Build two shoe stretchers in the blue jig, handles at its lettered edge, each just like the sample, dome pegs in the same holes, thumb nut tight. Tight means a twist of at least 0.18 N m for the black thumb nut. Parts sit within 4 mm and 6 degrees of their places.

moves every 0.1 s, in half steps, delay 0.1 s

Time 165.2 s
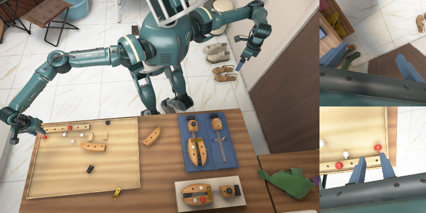C562 R344729328501600500401501483031e386663389 L614694419500600500560500580110e634662489

R493540496
hold
R501502498
R502500499501500502500
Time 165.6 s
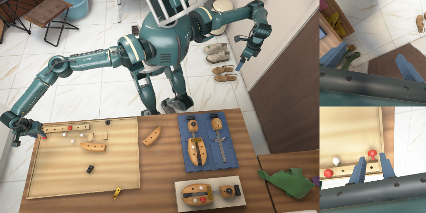C562 R343734328501600500402501483031e386665387 L614695419500600500560500580110e634662489

hold
hold
R501514502
R501526504
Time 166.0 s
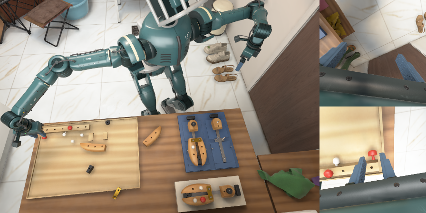C562 R343735328500600500401500483031e386665387 L614695419500600500560500580110e634662489

R503532503
R501528502
R501524502e500512494
R500520500e502514493 Le501498502
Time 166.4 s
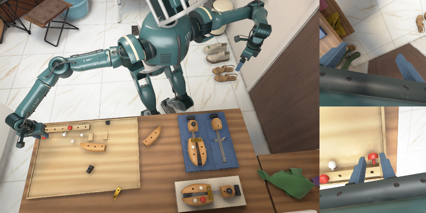C562 R343741328500600500401500483031e386666386 L614695419500600500560500580110e634663488

R500514500
R500506500499498498469
hold
R501500498500500500500
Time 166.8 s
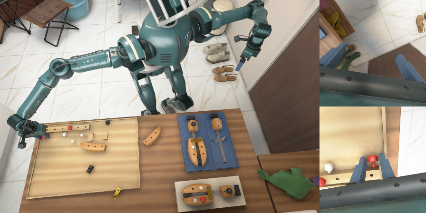C562 R343743328501600501402501482023e386668386 L614695419500600500560500580110e634662489

hold
R502498499
R503480497499498498500
R511460488497494497500
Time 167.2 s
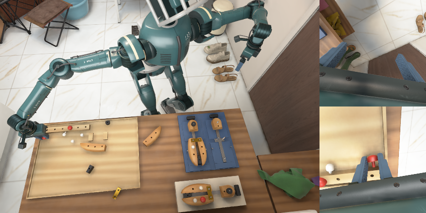C562 R344742328501600500402501482022e386667386 L614694419500600500560500580110e634662489

R538454466490482488500
R567460443484468480500
R580472429476458476500
R580480429473456477500
